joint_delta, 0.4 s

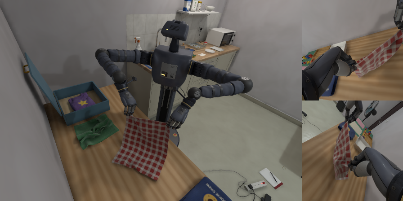R joints 102 47 -100 102 99 -47 -11, 562 -114 1087, 11 0 -99, 46 88 6, 0, tips 13 46 123, 22 51 126, 3 49 127, -12 47 122, -28 49 109. L joints 105 52 -105 114 66 -48 66, 562 127 1087, 6 -25 -97, -97 21 -11, 0, tips 15 -43 124, 22 -51 126, 5 -47 125, -13 -46 122, -28 -49 109. Torso joints 740. Base. Camera 1136 158 1690, -76 -20 -62, -32 94 9

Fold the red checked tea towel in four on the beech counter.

R483526486558468514541500t508537476i496473486m503485491r500500500l500501500 L476522494552467488539501t507459474i496527485m500512493r500499500l500500500 B500500500
